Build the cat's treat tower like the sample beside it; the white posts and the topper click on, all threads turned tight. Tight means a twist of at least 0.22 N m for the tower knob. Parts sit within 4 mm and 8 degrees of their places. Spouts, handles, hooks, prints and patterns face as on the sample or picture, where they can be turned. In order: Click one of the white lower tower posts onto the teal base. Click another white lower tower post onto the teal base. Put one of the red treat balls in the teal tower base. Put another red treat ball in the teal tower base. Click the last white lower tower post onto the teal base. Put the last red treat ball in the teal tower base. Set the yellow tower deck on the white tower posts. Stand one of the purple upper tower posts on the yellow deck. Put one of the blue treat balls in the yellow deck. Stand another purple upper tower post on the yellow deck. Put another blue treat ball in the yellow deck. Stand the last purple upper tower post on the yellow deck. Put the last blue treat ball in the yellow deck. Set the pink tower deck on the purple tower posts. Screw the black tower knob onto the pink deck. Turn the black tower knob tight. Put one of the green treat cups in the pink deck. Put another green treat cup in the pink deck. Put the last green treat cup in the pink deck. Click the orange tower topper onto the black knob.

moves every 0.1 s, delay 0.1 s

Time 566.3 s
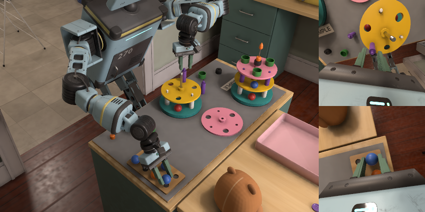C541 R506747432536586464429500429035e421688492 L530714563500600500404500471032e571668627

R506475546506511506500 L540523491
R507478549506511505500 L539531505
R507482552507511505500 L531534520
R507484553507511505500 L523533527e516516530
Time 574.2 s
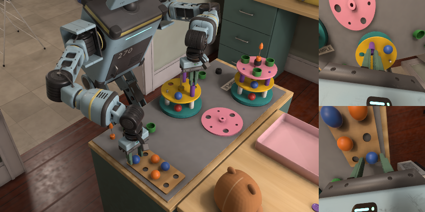C541 R476752459499600500431500428045e407687492 L536718537500600500404500471008e559672609

hold
hold
R500500500500499500488 L500499500500500500524
hold
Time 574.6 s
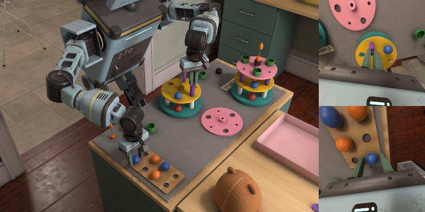C541 R476753459499600500431500428045e407687492 L536718537500600500404500471008e559672610

hold
hold
R501498501 L500499501
R501487503 L502491504500497500500
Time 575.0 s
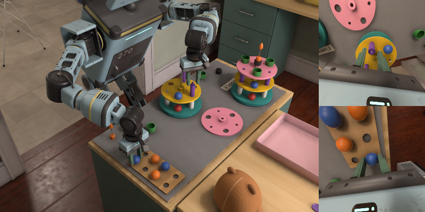C541 R476753459499600500432500427035e407687492 L536718537500600500404500472032e559672610

R503474507 L507484511500494500514
R507468520 L514487526500490500500e517490523
R512469533 L521495539500487500500e527492538
R515473541 L526502546500485501500
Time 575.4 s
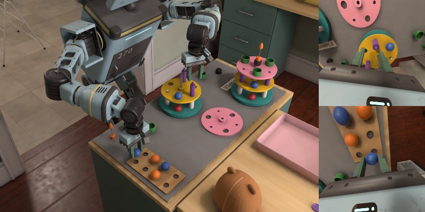C541 R477744463500600500432500427035e406683492 L539713542500600500407500463046e562669615

R517478544 L526506546500484501500
R517483545 L525510545501484500500
R517485546 L524511545501484500500
R516487547e513487501 L524513545500484500500e517506546
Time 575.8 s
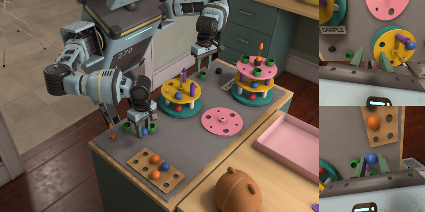C541 R484734481499600500432499427035e408679493 L550715562500600500418500443046e575670634

R517487548e517487502 L525515544500485500500e515507548
R517489548e519488502 L524516544501485500500e511507547
R518491547 L524518543501484501500
R518492547 L523519543500484500500
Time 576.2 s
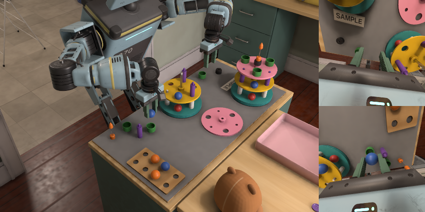C541 R491729502499600500432499427035e415674493 L561722581500600500434500425046e581673655

R518493548 L523521543500485500500
R517493549 L523523541500485500500
R517494549e532488509 L522526539501484500500
R518496548e534488511 L520529536501484500500e495513539
